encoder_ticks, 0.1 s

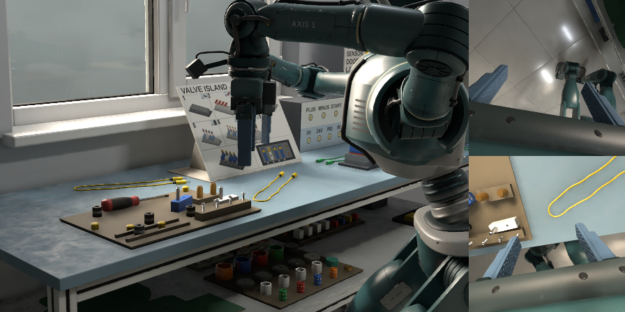R joints 80 62 -66 124 -86 105 99, 364 -248 158, -1 -1 -100, -60 -80 1, 82. L joints -5 115 20 114 119 -92 31, 348 370 259, 0 0 -100, 0 -100 0, 110. Torso joints 304. Base. Camera 287 1441 475, 7 -98 -21, -100 -8 1
2955,2748,1294,3460,1075,3248,3175,82,1992,3360,2280,3347,3401,998,2395,110,304,0,0,2048

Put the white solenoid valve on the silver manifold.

3002,2616,1222,3378,1048,3225,3223,82,1993,3360,2280,3347,3402,997,2395,110,303,0,0,2048
